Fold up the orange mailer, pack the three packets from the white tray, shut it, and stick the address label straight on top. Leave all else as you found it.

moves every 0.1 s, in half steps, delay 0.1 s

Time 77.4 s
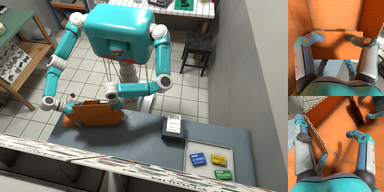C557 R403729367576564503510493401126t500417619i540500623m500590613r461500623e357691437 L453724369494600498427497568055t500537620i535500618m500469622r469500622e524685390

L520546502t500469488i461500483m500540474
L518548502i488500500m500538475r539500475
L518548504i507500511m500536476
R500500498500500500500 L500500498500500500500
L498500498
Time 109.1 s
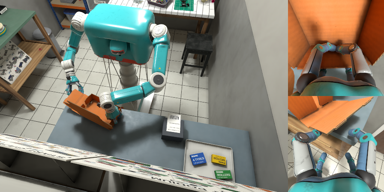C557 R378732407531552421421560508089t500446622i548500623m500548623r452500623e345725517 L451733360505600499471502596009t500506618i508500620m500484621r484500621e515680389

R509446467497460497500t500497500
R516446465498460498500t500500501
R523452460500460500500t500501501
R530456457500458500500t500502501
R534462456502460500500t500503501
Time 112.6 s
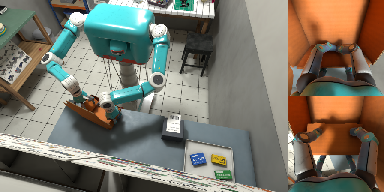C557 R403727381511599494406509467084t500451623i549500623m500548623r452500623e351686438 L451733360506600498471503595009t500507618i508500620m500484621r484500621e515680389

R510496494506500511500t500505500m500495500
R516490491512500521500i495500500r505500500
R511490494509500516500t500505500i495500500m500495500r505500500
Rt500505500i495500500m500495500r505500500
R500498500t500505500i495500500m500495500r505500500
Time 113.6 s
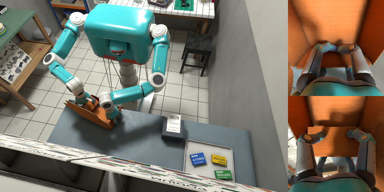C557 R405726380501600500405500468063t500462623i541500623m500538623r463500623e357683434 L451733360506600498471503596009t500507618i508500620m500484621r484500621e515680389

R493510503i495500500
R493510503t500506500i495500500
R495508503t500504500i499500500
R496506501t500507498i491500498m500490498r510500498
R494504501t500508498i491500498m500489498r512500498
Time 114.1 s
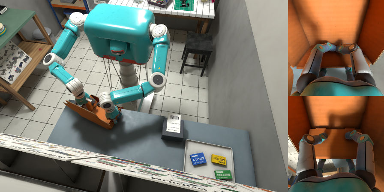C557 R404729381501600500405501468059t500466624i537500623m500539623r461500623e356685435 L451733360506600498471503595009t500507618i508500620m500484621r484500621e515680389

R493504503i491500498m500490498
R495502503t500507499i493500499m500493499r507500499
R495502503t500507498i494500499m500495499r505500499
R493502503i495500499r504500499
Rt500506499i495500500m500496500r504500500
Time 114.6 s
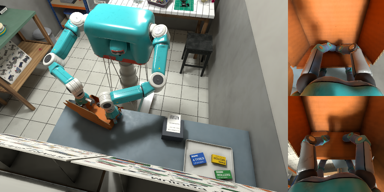C557 R403730382501600500405500467040t500473622i528500622m500526621r474500621e355686436 L451733360506600498471503595009t500507618i508500620m500484621r484500621e515680389

R494498501t500506499i495500499m500496500r504500499
R494498501t500507499i494500499m500495499r505500499
Rt500508498i492500498m500493498r506500498
R498498502t500509497i491500497m500493498r507500498
Rt500510497i489499497m500492498r507500498
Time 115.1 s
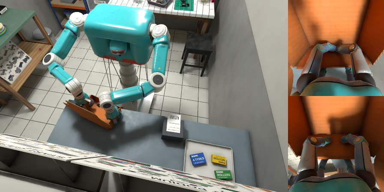C557 R402730382501600500405501467029t500477622i524500621m500520620r481500620e354686436 L451733360506600498470503595010t500507618i508500620m500484621r484500621e515680389

Rt500510496i489499496m500493498r507500498
Rt500511496i487499495m500492497r508500497
Rt500512495i486499494m500491496r509500496
Ri485499494m500490495r510500495
Rt500512495i485499494m500489495r511500495
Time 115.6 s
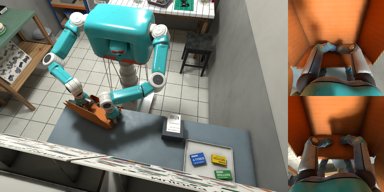C557 R402730382501600500405501467023t500480622i521500621m500516619r484500620e354686436 L451733360506600498470503595010t500507618i508500620m500484621r484500621e515680389

Ri485499494m500488494r512500494
Rt500511494i485499493m500487493r513500493
Rt500511495i486499493m500487493r514500493
Rt500510494i486499493m500487492r514500492
Rt500511495i486500493m500485492r515500492
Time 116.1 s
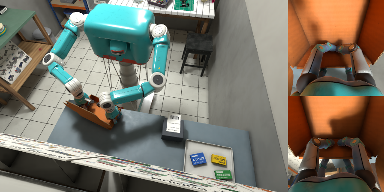C557 R402731382500600500405500468013t500486620i514500619m500512618r488500618e354686436 L451733360506600498470503595009t500507618i508500620m500484621r484500621e515680389

Rt500512495i485500493m499484491r516500491
Ri484500492m499483490r518500490 L502512500t500477481i467500466m500537466r537500467
Rt500513493i483500490m499482488r519500488 L502506500t500485489i474500478m500530477r530500478
Rt500514492i482500489m499480487r520500486 L502500502t500501500i495500495m500512494r511500495
Rt500515491i481500488m499479485r521500485 L503498503t500514504i512500502m500496501r495500502
R502496500i480500487m499478484r522500484 L502498502t500517505i515500503m500493502r493500503
Rt500516490i479500486m499477483r523500482 Lt500517505i517500504m500492502r491500503
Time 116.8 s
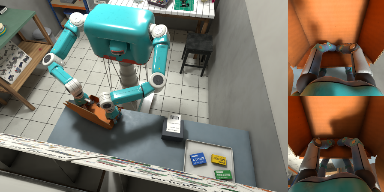C557 R402731382500600500405500467012t500487621i514500620m500512619r488500619e354686436 L451733360506600499470503595018t500514620i512500620m500482622r483500621e515680389

Ri478500485m499477482r524501481 Lt500509502i510500503m500493502r492500502
Ri478500486m499477482 Lt500501500i503500501m500497501r498500500
Rm498477482r524501482 Li499500500m500501500
Rm498477482
Rm498476482r524501481 Lr501500500
Rt499516490m498476482r524501481 Lt500499500
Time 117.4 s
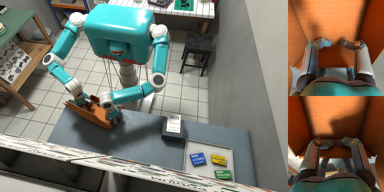C557 R402730382500600500405500468011t500487621i514500620m500512619r488500619e354686436 L451733361506600499471503596032t500523623i523500623m500477623r477500623e515680389

Rt499516490m498476481r524501481
Rt499516490i479501486m498476481r524501481
Rt499516490i479501486m498476481r524501481 L502496502
Rt499515490i479501486m498476481r524501480
Rt499515491i479501487m497476481r524501481
Rt499515491i479501487m497476481r524501481
Rt499515491i479501487m497476481r525501481
Rt499515491i479501487m497476480r525501480 L500490502t500502500i501500500m500498500r498500500
Rt499515491i479501487m497476480r525501480 L500478500500498502500
Rt499515491i479501487m497476480r525502480 L501464496501498504500
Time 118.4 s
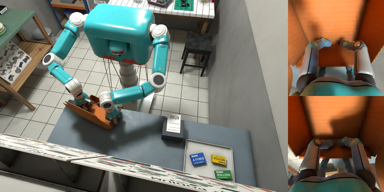C557 R402731382500600500405500468011t500487621i514500620m500512618r488500619e354686436 L451731360505600499470503595034t500524623i524500623m500476623r476500623e516679388

Rt499515491i480501487m497476480r525502479 L501456496501498504500i501500500
Rt499515491i480501487m497475480r525502479 L500450498501498504500
Rt499515491i480501488m497475480r525502479 L500450498501498504500
Rt499515492i480502488m497475480r525502479 L503452505499498504500
Rt499515491i480502488m497475479r525502479 L507454516500498502500
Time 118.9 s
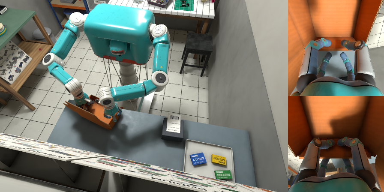C557 R402731382500600500405500468011t500487621i514500620m500512618r488500619e354686436 L451719360501600499468501595036t500525623i525500623m500475623r475500623e518674387

Rt499515491i480502488m497475479r526502478 L507460524
Rt499515491i480502488m497475479r526502478 L508468528
Rt499514491i480502488m497475479r526502478 L505478524
Rt499514492i481502489m497475479r526502478 L503490513
Rt499514492i481502489m497475479r526502478
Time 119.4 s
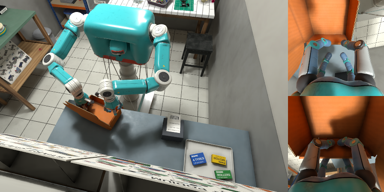C557 R402730382500600500405500468011t500487621i514500620m500512618r488500619e354686436 L453712365501600499468501595036t500525623i525500623m500475623r475500623e521672386

Rt499514492i481502489m497475479r526502478
Rt499514491i481502488m497475478r526502477
Rt499514491i481502489m497475478r526502477
R500496502t499514492i481502489m497474478r526502477
R499496504t499514492i481502489m496474478r526502477
Rt499514492i481502489m496474478r526502477
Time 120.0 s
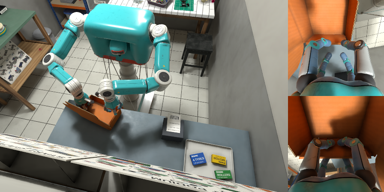C557 R402730382500600500405500468011t500487621i514500620m500512618r488500618e354686436 L453712365501600500468501595036t500525623i525500623m500475623r475500623e521672386

Rt499514492i482502490m496474478r527502477
Rt499514492i482502490m496474478r527502477
Rt499514492i482502490m496474477r527502476
R504496501t499511494i485502493m496478482r523502482 L502496502500502502500t500496500i495500500m500505500r505500500
R515496497500502500500t499507497i492503497m496483487r518503487 L504496511492512509500t500495500i494500500m500506500e525498499
R526496491500504502500t499504498i497503499m496487490r514503490 L506498520483524515500t500495500r506500500
R539496488500504502500t499502499i498502500m496490494r511502493 L509498526473534519500t500495500i494500500m500506500r506500500
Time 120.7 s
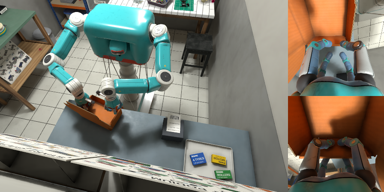C557 R405730381500600500405500469012t500486621i515500621m500511618r489500618e357685435 L453712367495600493476505597027t500520623i520500624m500480624r479500623e526672386

R547496483500504500500t499502499i500502500m497493496r508502495 L507498532469540522500t500495500i494500500m500506500r506500500
R553496481500504500500t499501499i500502500m497495497r506502496 L509496535468544524500t500495500i494500500m500506500r506500500
R555498481500504500500i501502500m497496498r506502497e548488478 L511498535468544526500t500495500i494500500m500506500r506500500
R553498483498506500500i501501500m497497498r504501497 L511498533466544525500t500495500i494500500m500506500r506500500
R548496484t500501500i501501500m498498499r504501498 L509500533466546523500t500495500i495500499m500505499r506500499
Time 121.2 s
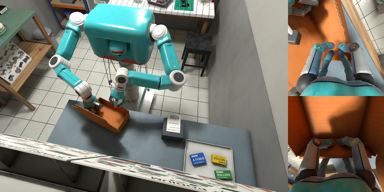C557 R419730376500600500404500473013t500485621i516500621m500512618r488500618e369683429 L455712375465589471512535593012t500513623i513500624m500487624r487500624e545678391

R542496485500504500500i501501500m498499499r503501498 L505500532468544524500t500498499i496500498m500504498r504500498
R533498489t499500500i500501500m498499499r503501498 L502500531471540522500t500495497i491500495m500509495r509500495
R518498494507502495500i500501500m498499500r503501499 L484504527478532518500t500498499i497500499m500503499r503500499
R502500498514500491500i500501500m498499500r503501499 L462508525485522513500t500496498i494500497m500507497r506500497
R498500500519500488500i500501500m498499500r502501499 L439510520492512507500t500497499i496500498m500505498r504500498
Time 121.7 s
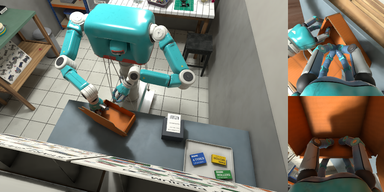C557 R426731373503600506403505476014t500484622i517500621m500512618r488500619e378682426 L451713383439573468532559574003t500509622i508500622m500492622r492500622e555685396

R498498500519500488500t500502500i498501500m498498499r504501498 L430512514t500498499i497500498m500504498r503500498
R500498500512500492500i498501500m498498500r504501498 L432510512i497500499r503500499
Ri498501500m498498500r504501498 L447508509
Ri498501500m498498500r504501498 L472504506r503500499
Ri498501499m498498499r504501498
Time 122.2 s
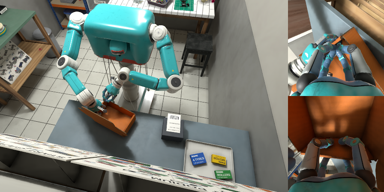C557 R426731373509598515404513477014t500484622i517500622m500511619r488500619e381681426 L436716386438572468533560573003t500509622i507500622m500492622r493500622e539690393

Ri498501499m498499499r504501498 L500496502
Ri498501499m498499499r504501498
Rm498499499r504501498
Ri498501500m498499500
Ri498501500m498499500 L500500498t500497501i497500501m500503501r503500501
Ri498501500m498499500 L496502491500498500500
Ri498501499m498499499 L494506489500496500500t500496501i496500501m500504501r504500501e494498499
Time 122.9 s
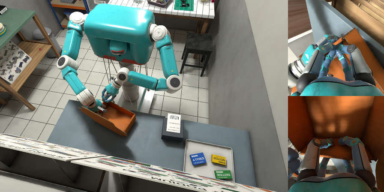C557 R426731373509598515404512477014t500484622i517500622m500512619r488500619e381681426 L435716385439572468532560573003t500509624i508500624m500492624r492500624e539690393

Rt500502499i498501499m498499499 L492510488t500494499i495500499m500506499r505500499
Ri498501499m498499499 L496512491498498500500t500494497i492500496m500509496r508500496
Rm498499500 L499514496t500493496i490500495m500510495r509500495
Rm498499500 L500512502m500510495r509500495
Rm498499500 L500514502r509500496
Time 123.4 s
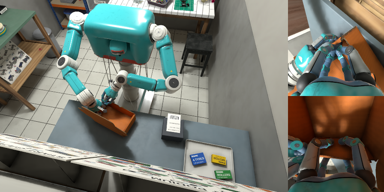C557 R426731373509598515404512477014t500485622i517500622m500512618r488500619e381681426 L434720382439572466531560573001t500507624i506500624m500493625r493500624e538691394

Rm498498500 L500514502t500494497
Rm498498499 L502520502
Rt500503499m498498499 L500518502i492500496m500509495
Ri495501499m498497499r506500498 L500522502t500482489i475500482m500527481r526500482
Rt500504498i494501497m498496498r507500496 L500524502502500498500t500471477i462500463m500540461r539500462
